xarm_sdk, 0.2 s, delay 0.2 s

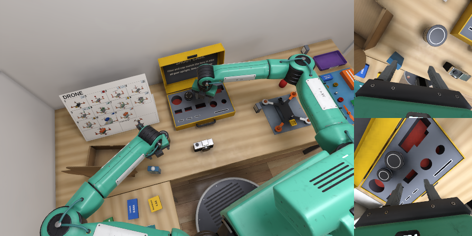R 623 -89 131, 1 0 -100, -80 -60 -1, 55. L 485 239 151, 0 0 -100, 0 -100 0, 80. Base. Camera 189 226 1097, 39 -14 -91, -49 -87 -8
right.set_servo_cartesian([622.8, -88.7, 131.5, -179.3, -0.5, -53.1])
right.set_gripper_position(429)
left.set_servo_cartesian([485.1, 239.4, 151.2, 179.9, 0.0, -0.1])
left.set_gripper_position(619)
base.move(0.0, 0.0, 0.0)

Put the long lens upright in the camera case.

right.set_servo_cartesian([536.9, -128.5, 148.4, -179.8, 0.0, -45.9])
right.set_gripper_position(433)
left.set_servo_cartesian([561.8, 186.9, 131.3, 179.8, -0.3, -0.1])
